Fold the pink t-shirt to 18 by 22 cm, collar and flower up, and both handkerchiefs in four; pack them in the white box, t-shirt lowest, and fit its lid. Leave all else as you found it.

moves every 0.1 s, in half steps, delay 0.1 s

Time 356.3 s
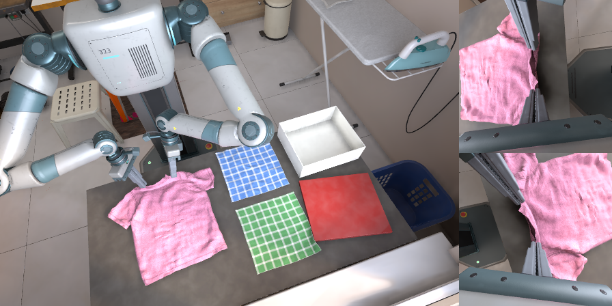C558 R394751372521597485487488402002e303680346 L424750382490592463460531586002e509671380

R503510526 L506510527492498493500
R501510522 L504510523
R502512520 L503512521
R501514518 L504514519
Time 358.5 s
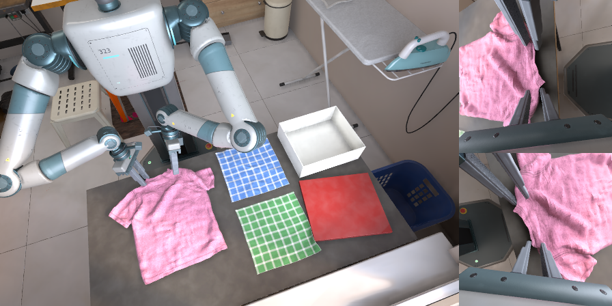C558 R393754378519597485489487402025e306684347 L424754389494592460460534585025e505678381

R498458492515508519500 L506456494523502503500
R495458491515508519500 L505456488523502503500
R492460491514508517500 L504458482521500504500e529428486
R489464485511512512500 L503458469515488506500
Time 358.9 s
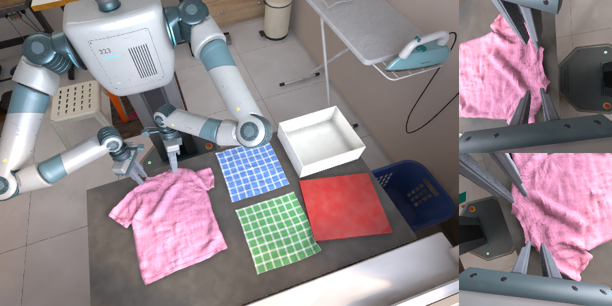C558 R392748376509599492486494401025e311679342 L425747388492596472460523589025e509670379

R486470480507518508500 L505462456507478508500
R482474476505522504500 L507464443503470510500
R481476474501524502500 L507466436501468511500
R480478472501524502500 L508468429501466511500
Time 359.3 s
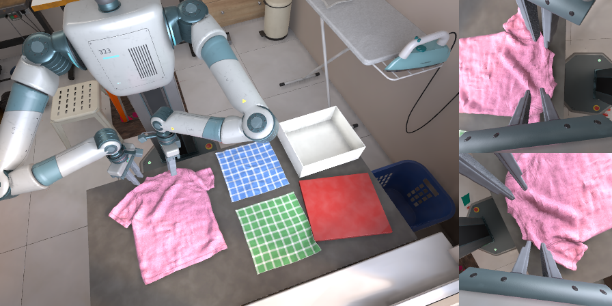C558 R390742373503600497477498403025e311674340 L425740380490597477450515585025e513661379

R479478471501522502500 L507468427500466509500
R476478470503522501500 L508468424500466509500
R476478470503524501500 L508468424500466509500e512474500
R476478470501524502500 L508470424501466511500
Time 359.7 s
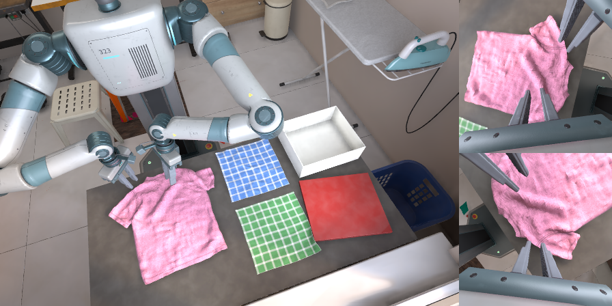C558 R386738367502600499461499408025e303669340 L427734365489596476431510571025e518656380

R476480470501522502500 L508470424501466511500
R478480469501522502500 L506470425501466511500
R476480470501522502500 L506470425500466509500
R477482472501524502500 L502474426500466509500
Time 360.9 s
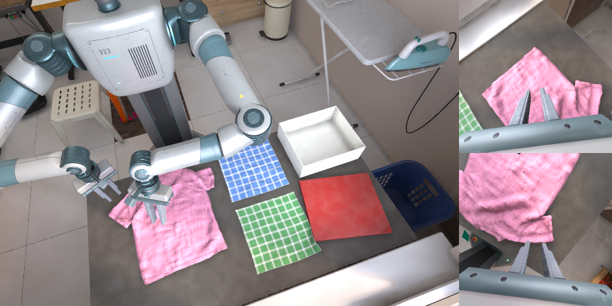C558 R374732351500600501426500433030e289662345 L423727321496595470401501514025e502655371

R481502479498522501503 L470514411496464500500
R481502479498522501500 L470514411496464500500
R482502480500522500500 L470512411496462500500
R483502478500524500500 L470512411496462500500
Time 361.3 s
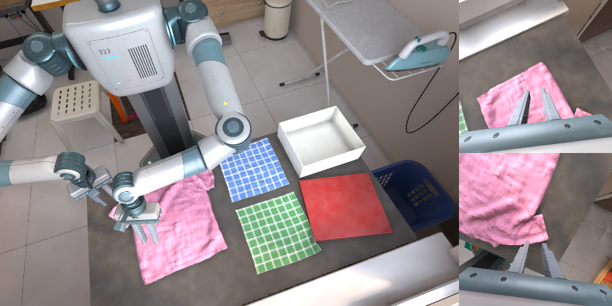C558 R371733347500600500418500442033e286661347 L418730306502595469400501494028e491657367

R483502478500524500504 L468512410496464500503
R484500479500522500500 L469514409495464498500
R483500482500522500500 L471512416495466498500e377498489
R488500486 L482506444496476500500e411496493
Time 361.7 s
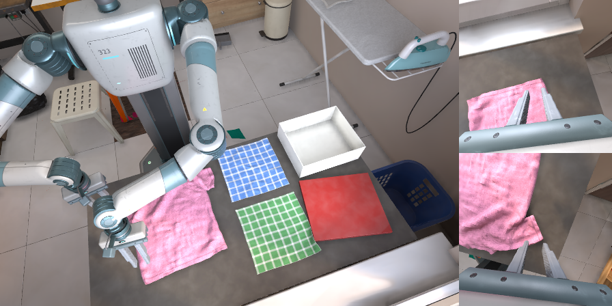C558 R367734343500600501410500457037e282660349 L412733287511595469405501468031e466658363

L491500473
R501498502498502501500
R504498502
hold
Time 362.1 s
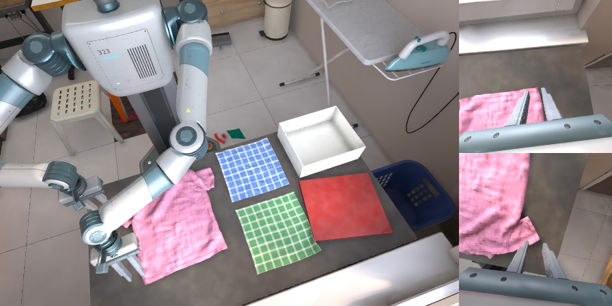C558 R366734341500600500408500461037e282660350 L410734282513594469408500461031e461658362

hold
hold
hold
hold
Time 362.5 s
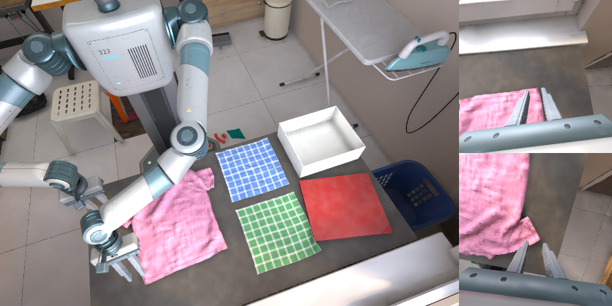C558 R366734341500600500408500461037e282660350 L410734282513594469408500461031e461658362

L501496506
hold
hold
hold
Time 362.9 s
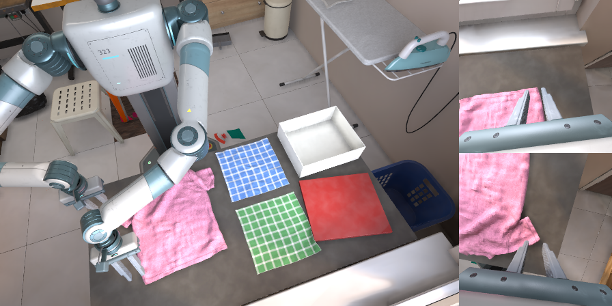C558 R366734341500600500408500461037e282660350 L410734282513594469408500461031e461658362

R501524502 L503522501499500498497
R499550503 L503548498
R498570501 L505566497
R497572499 L505568497
R498572501 L505568497
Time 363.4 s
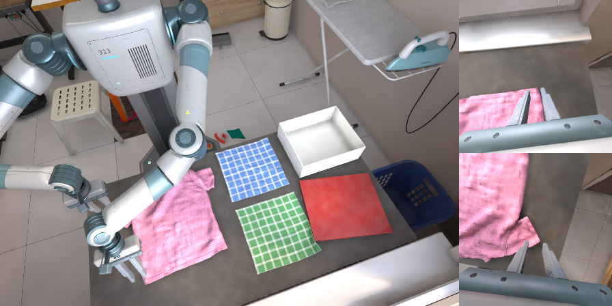C558 R365741341500600501408500461037e282663351 L410741282514594469408501461028e459662363

R499568503 L503566498
R499552503 L504550500
R500534500 L504532500
R503520501 L502518503
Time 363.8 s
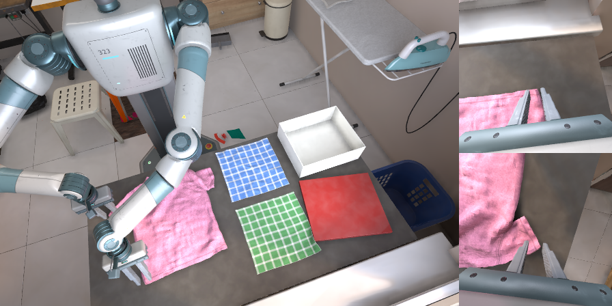C558 R365754341500600501408500461037e283669352 L411753281514594469408501461028e454668366

R501516502 L499514503
R501516502 L501514502
R501514502 L502514503
R501510502 L502510503
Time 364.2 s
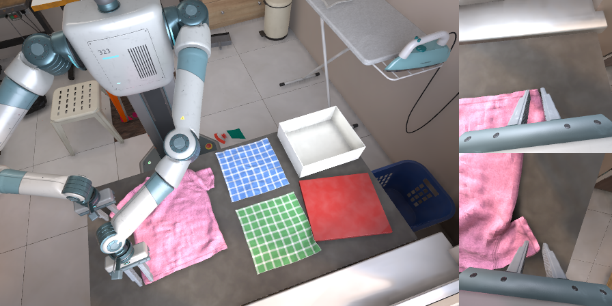C558 R365758341500600500408500461037e284671353 L411757281514594469408501461028e452671367

R502504503500500500494 L502504503500500500494
L503502505
R505502504500500500494 L505502504501500502496
R507502505 L506500506e503496498
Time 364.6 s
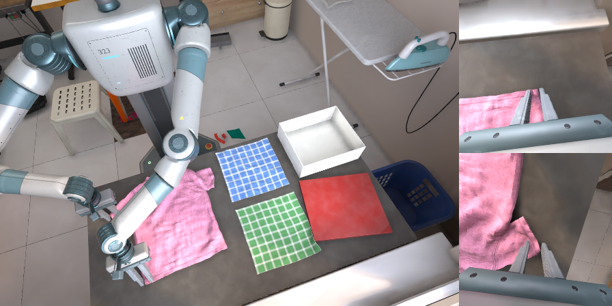C558 R365759341500600500408500461024e284671353 L411758281514594468408501461018e452671367

R507500505500500500494 L507500505501500502496
R508500507 L507502505500500500500
R507500505500500500494 L507502505500500500496
R508502507 L508500507
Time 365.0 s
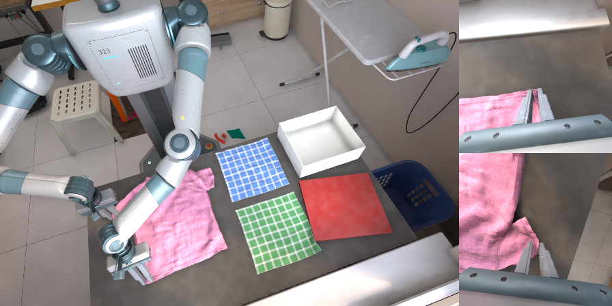C558 R366759341501600500408501461012e285672353 L411758281514594469408500461010e453670366

R507502505500500500496 L508502507500500500497
R510500506 L510502506
R510502506500500500495 L509502504500500500495
R510502506 L510502506
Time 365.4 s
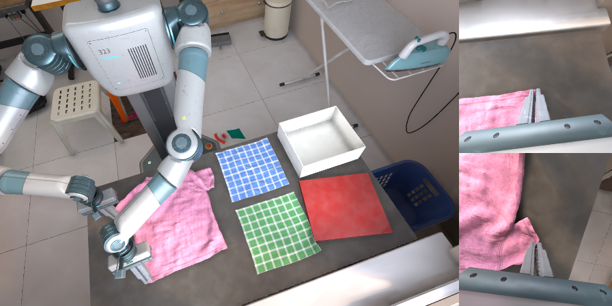C558 R368759342501600500408501461003e286672352 L412758281513594469408500462002e455670366

R508502507
hold
hold
L506502503
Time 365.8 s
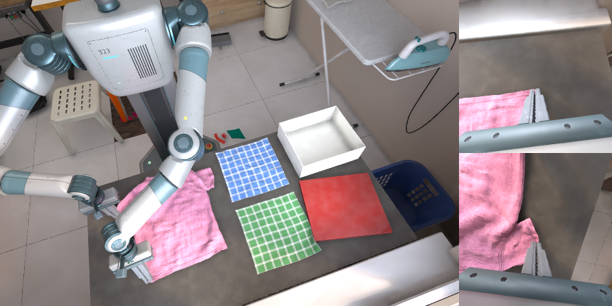C558 R368759342500600500408500461002e286673352 L413758282513594468408500462002e456670366

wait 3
R505482504498500505500 L506494503498498504500
R506464506496500509500 L507488505498498508500
R511448507495500512500 L509482504495500512500
R516444507495500512500 L509478504495500512500
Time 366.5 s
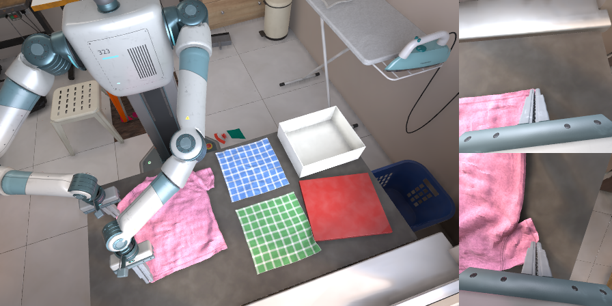C558 R369755342497600499408497461002e289672350 L413757282511594468408497461002e461671366

R519446510495500512500 L507476505495500512500
R523448512495500512500 L508476507495500512500
R528450514495500512500 L510478506495500512500
R534452515495500512500 L511480507495500512500
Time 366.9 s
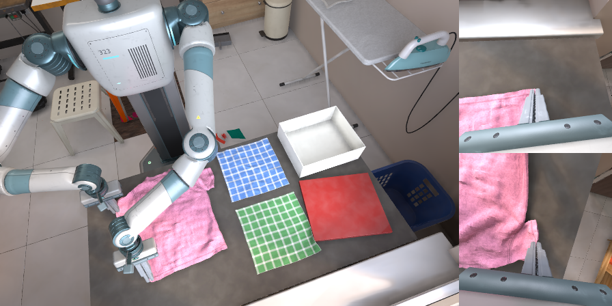C558 R372747344491600496408491461002e294671346 L415754282505594465408490461002e468670367

R539456517495500512500e570488461 L514482508495500512500
R543458519495500512500e577480457 L515484510495500512500
R547462522495500512500e585470454 L517484509495500512500
R550466523495500512500e591462453 L518486508495500512500
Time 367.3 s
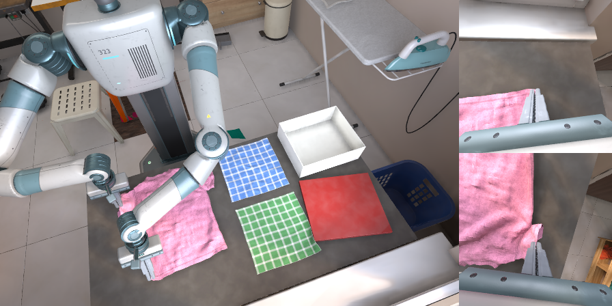C558 R380738347484598493409482462002e309667337 L417750283498592462409482462002e479671369

R551472524495500512500e597458456 L518486508495500512500
R552476523495500512500e599458460 L518490511495500512500
R553480525497500511500e603458467 L519490510495500512500
R555486524497500511500e606458472 L520492511495500512500
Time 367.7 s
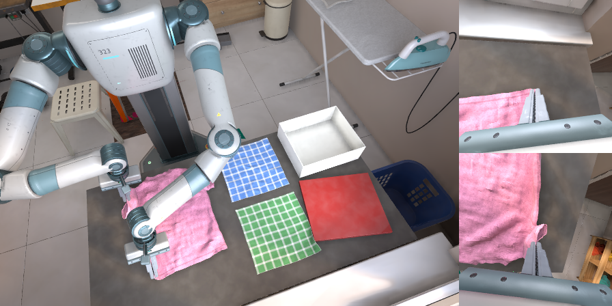C558 R387734350477597490411475463002e322662331 L420749284492591460411475462002e485671370

R556490526497500511500e607458478 L519494510495500512500
R556496526495500512500e610460484 L520496511495500512500
R556502526495500512500e611460490 L519498510495500512500
R555506524495500512500e611466497 L519500510495500512500
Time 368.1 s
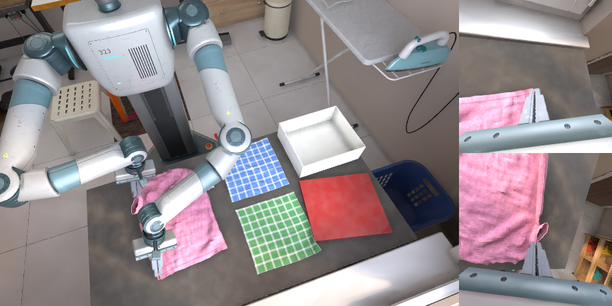C558 R398732355470594487413467463002e347653327 L424748286485589457413467463002e495674375

R552510523495500512500e605470503 L519502510494500510500e533508518
R550516523497500511500e595488510 L517504509494502510500
R547522522496500509500e588506517 L515506510495500512500
R544526521494500510500e584508519 L512508509495500512500
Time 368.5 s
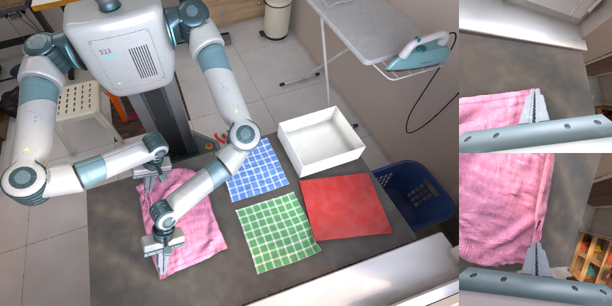C558 R407734358463592485415461464002e361649327 L427748287480587454415461464002e500675377

R540530519494500510500e585498521 L514508508495500512500
R537534516494500510500e580502524 L513508506495500512500
R531538515495500512500 L513512506495500512500
R528542514496500509500 L508514507495500512500
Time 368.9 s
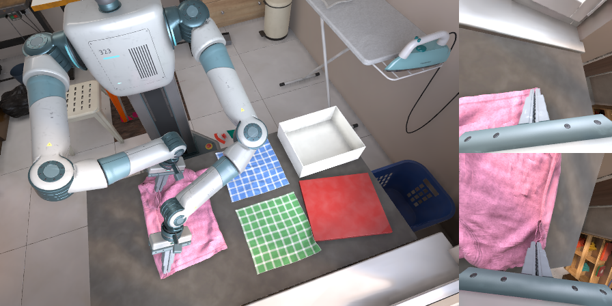C558 R414740361457589482418454466002e377650331 L429750288473584452418454465002e505678381

R523544512496500509500 L506516506494500510500
R517546509494500510500 L505516504494500510500
R511548507495498512500 L502516503495500512500
R507546505494498510500 L503514501495500512500
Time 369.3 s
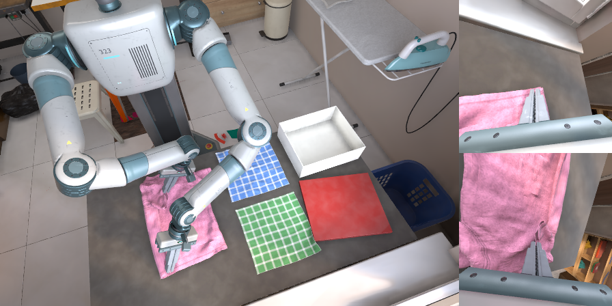C558 R419749363450584480422446467003e388657337 L431754289467580449422447467002e509682386

R504532502 L501510502
L499504503498500504500
R498502501500500500500
hold
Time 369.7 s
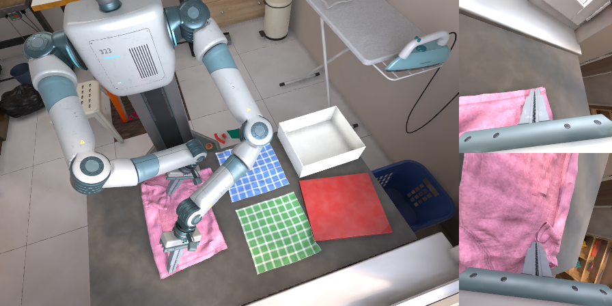C558 R420754364447582478424443468003e391660340 L432755289464577448425443468002e509684388

hold
hold
hold
R497500502 L496498500
L494500501
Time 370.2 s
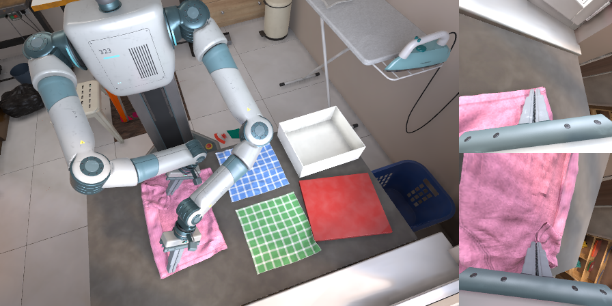C558 R420754364447582478424443468003e391661339 L431755289464577448425443468002e509684388

hold
hold
L498498501
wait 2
R500498504 L501498502
R504498507 L506498503
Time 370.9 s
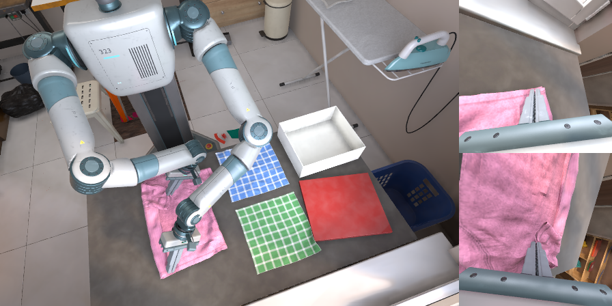C558 R420754364447582478424443468003e391661340 L431756289464577448425443468002e509685388

R508498509 L509498504
R509498508 L509498504
R509498508 L507498505
R508498509 L507498505
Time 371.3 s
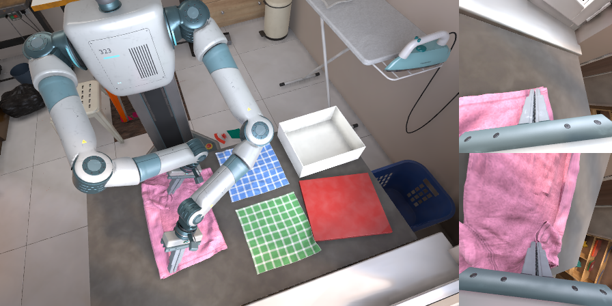C558 R422754365447582478425443468003e393661341 L433756290464577448425443468002e510684389

R508498509 L507498505
R509498511 L509498504
R510498510 L509498504
R509498508 L508498502
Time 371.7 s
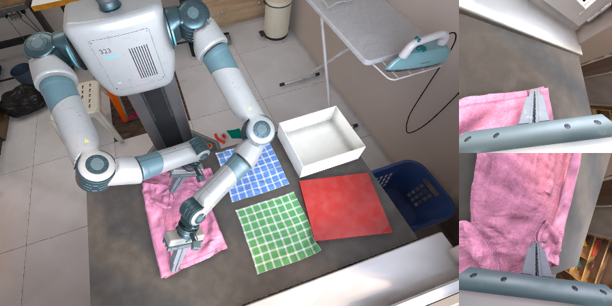C558 R424754367447582478424443468003e394662342 L434756290464577448425443468002e512684389

R506500506
L501498502
hold
hold
R498496501500500500510 L498496501500500500510
